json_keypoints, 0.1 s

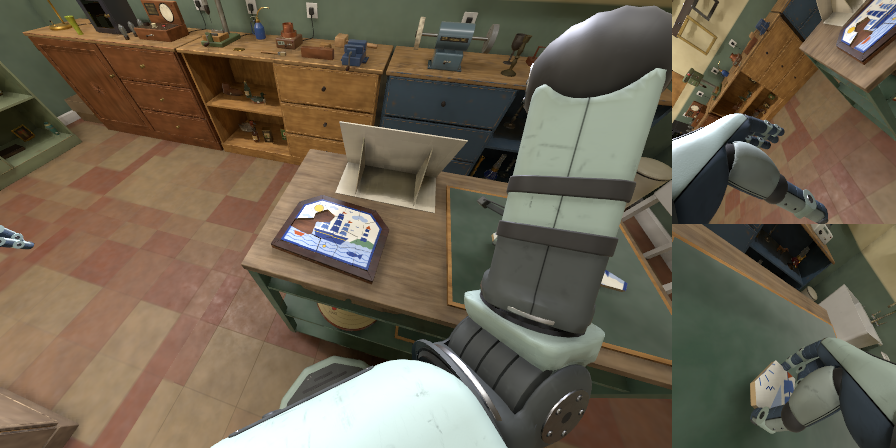R 269 -574 64, 0 1 -100, 16 -99 -1, 34, tips 13 7 104, 13 71 105, 5 36 54, -8 34 48. L 423 377 275, 1 0 -100, -87 50 -1, 81, tips 13 10 103, 18 -89 104, 3 -90 105, -11 -90 102. Base. Head -21 53. Camera 121 -27 565, 56 -22 -80, -37 -93 0
{"right": {"points": [269.0, -574.5, 184.2, 264.7, -546.9, 64.4, 273.3, -600.5, 64.1], "thumb": [13.0, 6.7, 104.5], "index": [12.9, 70.7, 105.5], "middle": [5.3, 36.4, 53.6], "ring": [-8.1, 34.2, 48.1]}, "left": {"points": [422.3, 377.0, 394.5, 379.7, 401.9, 274.1, 466.9, 351.8, 275.0], "thumb": [12.6, 10.3, 103.3], "index": [17.7, -89.0, 104.3], "middle": [3.4, -89.5, 105.3], "ring": [-10.6, -90.1, 102.1]}, "base": [0.0, 0.0, 0.000], "head": [-0.375, 0.919]}

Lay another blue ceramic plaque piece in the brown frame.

{"right": {"points": [269.0, -574.0, 192.1, 265.8, -553.8, 72.2, 272.1, -592.6, 72.0], "thumb": [13.7, 19.1, 103.5], "index": [13.7, 58.8, 104.5], "middle": [5.3, 37.4, 52.8], "ring": [-8.1, 35.2, 47.3]}, "left": {"points": [422.5, 376.8, 394.5, 379.9, 401.8, 274.2, 467.1, 351.6, 274.9]}, "base": [-0.1, -0.1, 0.000], "head": [-0.376, 0.919]}
